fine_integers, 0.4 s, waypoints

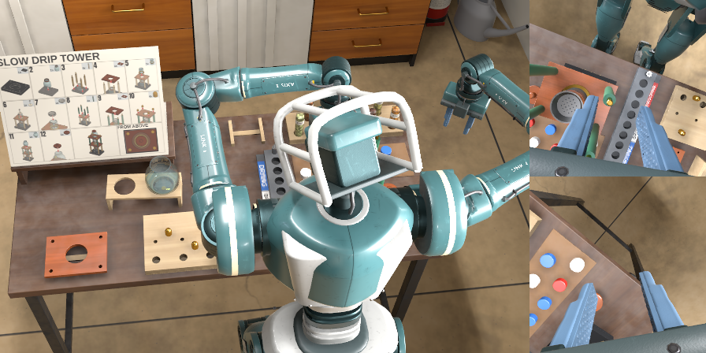R 438 -418 220, -1 0 -100, -58 -81 0, 44. L 278 -48 357, -28 -3 -96, -14 99 0, 40. Base. Camera -739 278 1708, 58 -9 -81, -12 -99 3
43831,-41809,21952,29915,-9556,-80,4397,27784,-4806,35670,1984,-28529,229,3980,0,0,0

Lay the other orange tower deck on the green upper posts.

43846,-41762,21957,29907,-9554,-82,4397,28741,10001,30325,7492,-28369,701,5553,-3,0,0
